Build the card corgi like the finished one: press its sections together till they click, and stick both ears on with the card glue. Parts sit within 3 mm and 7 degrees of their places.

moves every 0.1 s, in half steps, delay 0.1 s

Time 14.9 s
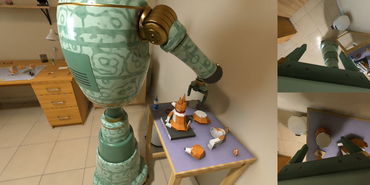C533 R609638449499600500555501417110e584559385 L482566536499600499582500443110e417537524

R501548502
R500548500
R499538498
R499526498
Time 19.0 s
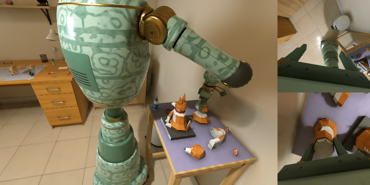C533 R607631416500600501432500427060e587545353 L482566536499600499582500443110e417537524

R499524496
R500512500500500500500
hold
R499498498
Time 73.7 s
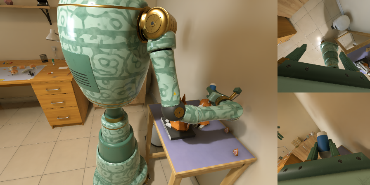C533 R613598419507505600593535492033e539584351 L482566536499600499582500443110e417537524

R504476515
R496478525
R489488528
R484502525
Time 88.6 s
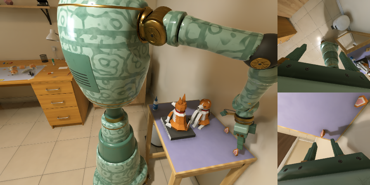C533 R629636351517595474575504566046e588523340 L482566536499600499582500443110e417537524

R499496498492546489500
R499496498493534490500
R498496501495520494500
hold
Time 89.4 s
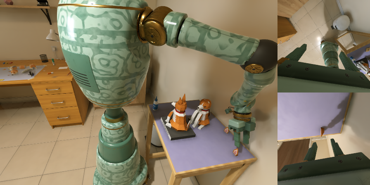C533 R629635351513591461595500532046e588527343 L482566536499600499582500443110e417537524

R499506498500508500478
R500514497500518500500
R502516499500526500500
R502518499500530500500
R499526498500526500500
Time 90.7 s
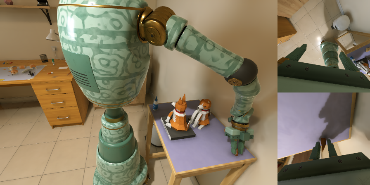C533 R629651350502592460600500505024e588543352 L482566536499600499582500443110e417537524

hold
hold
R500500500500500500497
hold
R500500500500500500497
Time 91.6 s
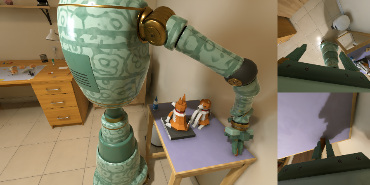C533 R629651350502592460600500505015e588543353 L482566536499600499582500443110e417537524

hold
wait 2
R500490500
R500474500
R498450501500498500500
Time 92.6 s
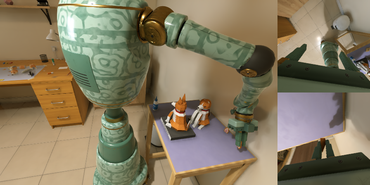C533 R628635352503592462600500509014e589529345 L483566536499600499582500443110e417537524

R477414550512484506500
R474420562512482506500
R470428573512482506500
R468438580514482505500
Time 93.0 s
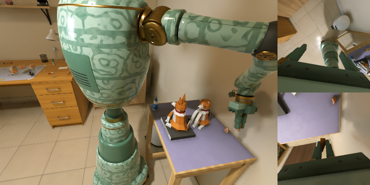C533 R624616363505596471598502522014e587514338 L482566536499600499582500443110e417537524

R464448585512482503500
R460458590512482503500
R460466596512482503500
R460480590510486503500
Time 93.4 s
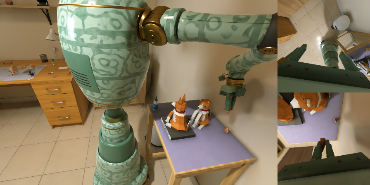C533 R616604381506598481594501535014e586511337 L482566536499600499582500443110e417537524

R466496578506490501500
R475510559
R484520532501498502500
R493520510
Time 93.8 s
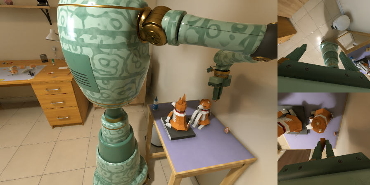C533 R609602399507599486590500543014e589518342 L482566536499600499582500443110e417537524

R498510501
hold
hold
hold
hold
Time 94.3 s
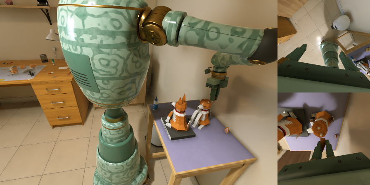C533 R608605400506599486590501543014e590520343 L482566536499600499582500443110e417537524

R492510509500498500500
R485518516502496499500
R487518512502496499500
R493516508500498500500
R498514504
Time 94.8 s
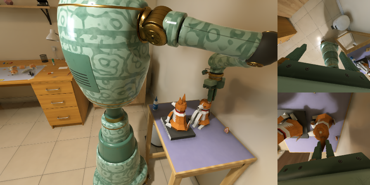C533 R606608402507599487589500545014e590523345 L482566536499600499582500443110e417537524

R498512501
hold
hold
hold
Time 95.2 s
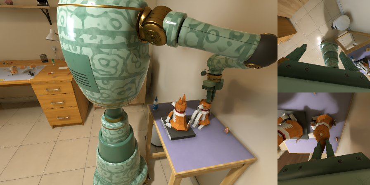C533 R606609403507599487589500545015e590524346 L482566536500600499582500443110e417537524

hold
hold
R498508501
R498510501
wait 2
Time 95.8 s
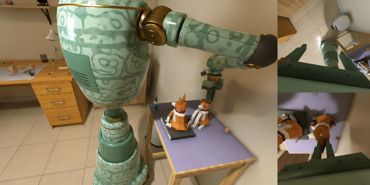C533 R606610403507599487589500545015e590525346 L482566536500600499582500443110e417537524

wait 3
R497508500
hold
R498508501
Re502498503
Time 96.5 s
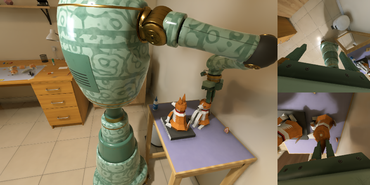C533 R606610403507599487589500545015e590525346 L482566536500600499582500443110e417537524

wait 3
R499508498
hold
R497510500
hold
hold
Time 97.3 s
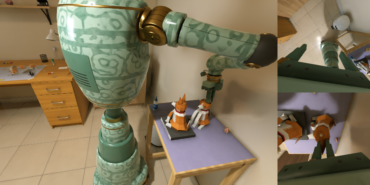C533 R606610403507599487589500545015e591524346 L482566536500600499582500443110e417537524

hold
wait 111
R500504500
R500498500
R500494500
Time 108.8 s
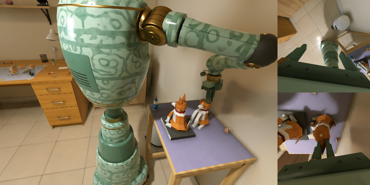C533 R605610404507599487589500545015e591524346 L482566536500600499582500443110e417537524

R498492501
R498492501
hold
hold
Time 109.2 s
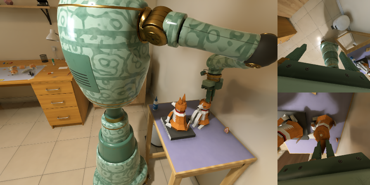C533 R605609404506599487589500545015e591524346 L482566536499600499582500443110e417537524

hold
hold
R501490494
R503482490
R503480490
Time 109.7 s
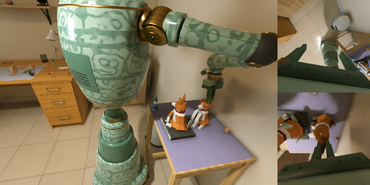C533 R606608403507599487589500545015e591523346 L482566536499600499582500443110e417537524

R502484493
R502490496
hold
hold
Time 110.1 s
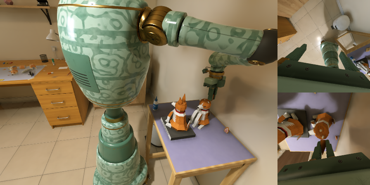C533 R606605402506599487589500545015e590521344 L482566536499600499582500443110e417537524

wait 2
R498510504
R495520506
R496520505499500498500
R498516504
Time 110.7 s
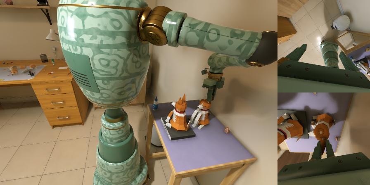C533 R606608403507599486589500545015e590523345 L482566536499600499582500443110e417537524

R497512502
R497510502
hold
hold
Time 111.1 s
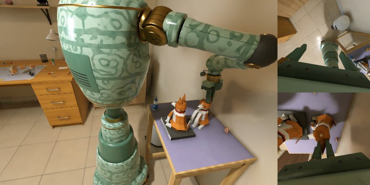C533 R605610404507599486589500545015e591525347 L482566536499600499582500443110e417537524

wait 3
R500504500
R498508501
R498510501
R498512501
R498514501
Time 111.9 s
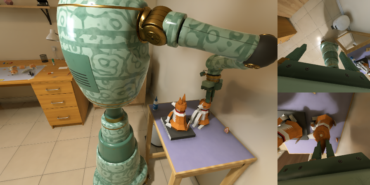C533 R605610404507599486589500545015e591525347 L482566536500600499582500443110e417537524

hold
hold
hold
hold
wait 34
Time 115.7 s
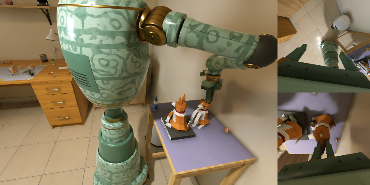C533 R605610404507599486589500545015e591525347 L482566536500600499582500443110e417537524

hold
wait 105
R499506498
R499500498
R500494500
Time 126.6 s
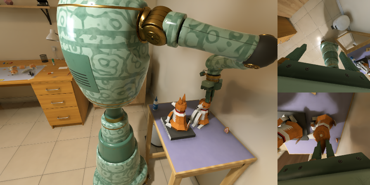C533 R605610404507599486589500545015e591525347 L482566536500600499582500443110e417537524

R498490501
hold
hold
hold
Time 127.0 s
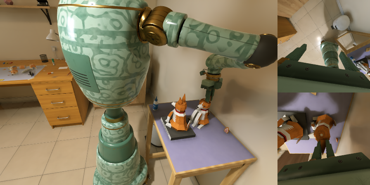C533 R605609404507599486589500545015e591525347 L482566536499600499582500443110e417537524

hold
hold
hold
R500504497
R502508496
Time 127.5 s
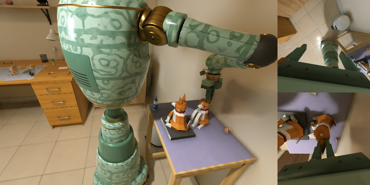C533 R605609404507599486589500545015e591525347 L482566536499600499582500443110e417537524

R502506499
R500502500500500500509
hold
hold
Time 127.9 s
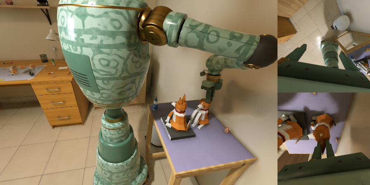C533 R605610404507599486589500545022e591525347 L482566536499600499582500443110e417537524

hold
hold
R500494497
R500488497
R500490497
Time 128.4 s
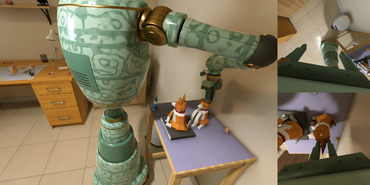C533 R605610404507599486589500545024e591525347 L482566536499600499582500443110e417537524

hold
hold
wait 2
R500500500500500500495
hold
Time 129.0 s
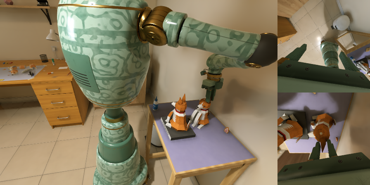C533 R606609404507599486589500545024e591524346 L482566536499600499582500443110e417537524

hold
R498498501500500500495
hold
R500500500500500500496
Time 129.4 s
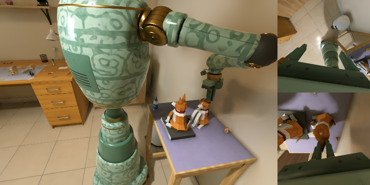C533 R606609404507599486589500545014e591524346 L482566536499600499582500443110e417537524

hold
R499500498500500500496
R499500498500500500505
hold
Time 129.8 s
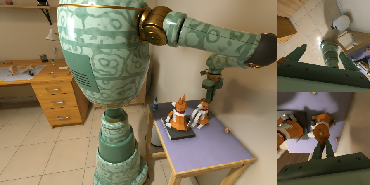C533 R606609404507599486589500545014e591524346 L482566536499600499582500443110e417537524

hold
R500504500
R498506501
R498508501
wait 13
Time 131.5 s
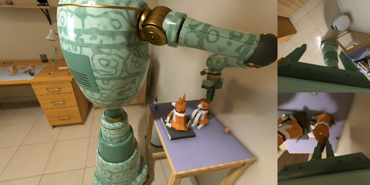C533 R606609404507599486589500545014e591524347 L482566536500600499582500443110e417537524

hold
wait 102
R497504500
R497500500
R498496501
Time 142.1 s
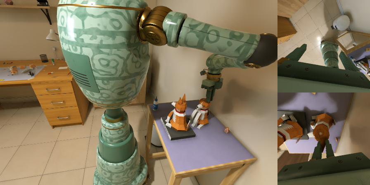C533 R605609404508599486589500545014e591524347 L482566536499600499582500443110e417537524

R498494501
R498494501
hold
hold
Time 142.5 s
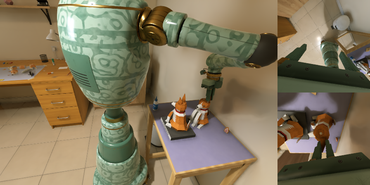C533 R605608404507599486589500545014e591524347 L482566536499600499582500443110e417537524

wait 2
R502492496500500500504
R502486493
R502488493
R504490495499500498500
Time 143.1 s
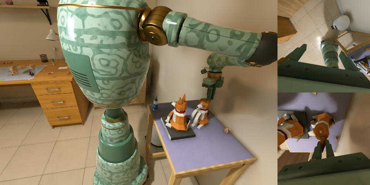C533 R606606403507599486589500545014e591523346 L482566536499600499582500443110e417537524

hold
hold
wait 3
R497510502502500499500
R494518505
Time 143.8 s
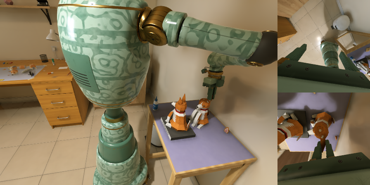C533 R606605403508599486589500545014e590522345 L482566536499600499582500443110e417537524

R494518505
R498514504
R498512504
R497512502
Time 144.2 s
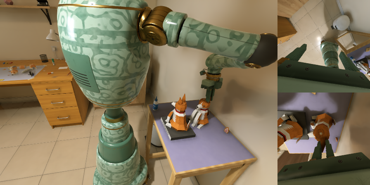C533 R605609404508599486589499545014e591524347 L482566536499600499582500443110e417537524

R498512501501500502500
hold
hold
hold
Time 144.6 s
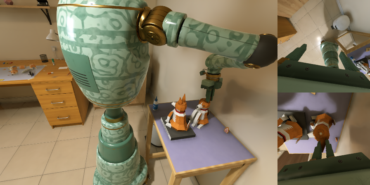C533 R605609404508599486589499545014e591525347 L482566536500600499582500443110e417537524

hold
hold
hold
hold
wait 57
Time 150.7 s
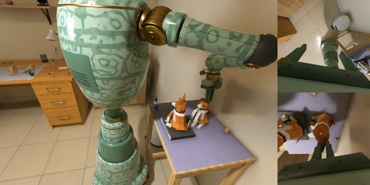C533 R605609405508599487589499545014e591525347 L482566536500600499582500443110e417537524

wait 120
R499506498
R497502500
R497496500
R497494500
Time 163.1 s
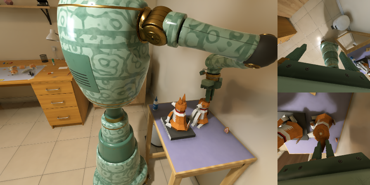C533 R605609405508599486589499545014e591525347 L482566536499600499582500443110e417537524

R498494501
hold
R500498500
hold
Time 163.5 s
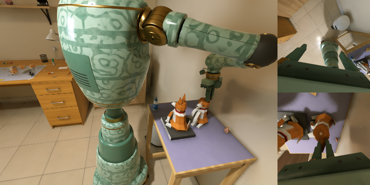C533 R605608405508599486589499545014e591524347 L482566536499600499582500443110e417537524

hold
hold
R500502500
R500506500500500500511
hold
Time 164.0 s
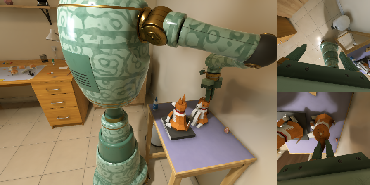C533 R605608405508599486589499545016e591524347 L482566536499600499582500443110e417537524

hold
hold
R499496498
R499482498
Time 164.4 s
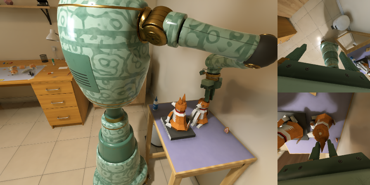C533 R605609405508599486589499545025e591525347 L482566536499600499582500443110e417537524

R500464500
R500446500
R496440495
R485456484
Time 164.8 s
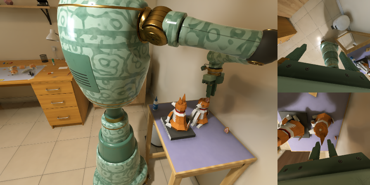C533 R605600405508599487589499545025e590521345 L482566536499600499582500443110e417537524

R476480465498500501540
R483512445497502500540
R499538433496504498540
R523556438496506498531
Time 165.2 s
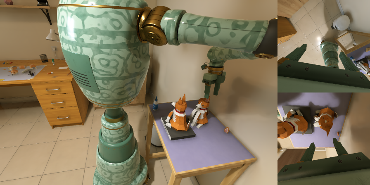C533 R601598396508599485590499544069e588515339 L482566536500600499582500443110e417537524

R546568448494506499500
R557574462494506499500
R559574473496506498500
R561576481496506498500
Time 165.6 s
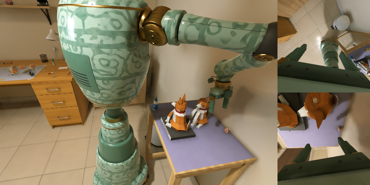C533 R611614385508598481592500540091e588516339 L483566536499600499582500443110e417537524

R559578488496506498500
R554576495498504497500
R544570499498502497500e509554546
R530550503
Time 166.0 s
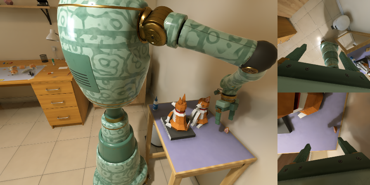C533 R624631383508597478593501536091e590529347 L483566536499600499582500443110e417537524

R518530504
R507514502
hold
hold
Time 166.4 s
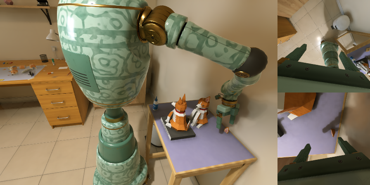C533 R627637383509597478593500536091e591535352 L482566536499600499582500443110e417537524

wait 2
R508510501500504500497
R515524504500506500500
R511538504500504500500
R506546501
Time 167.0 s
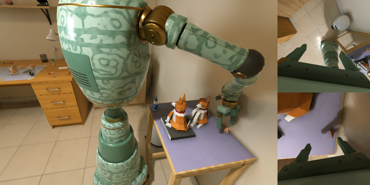C533 R629640384508597478594500534088e591537354 L482566536499600499582500443110e417537524

R503544500
R500536500
R499526498
R499518498
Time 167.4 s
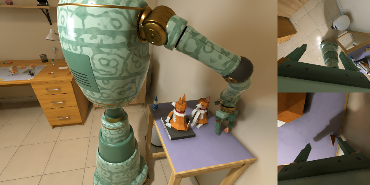C533 R630649384508597477594500534088e590544359 L482566536499600499582500443110e417537524

hold
R500502500
R500500500500500500487
hold
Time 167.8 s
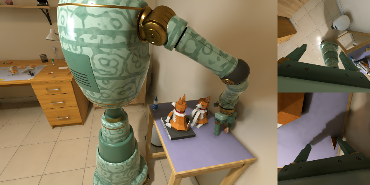C533 R630652384508597477594500534088e589546361 L482566536499600499582500443110e417537524

R500498500
hold
R500498500500500500486
hold
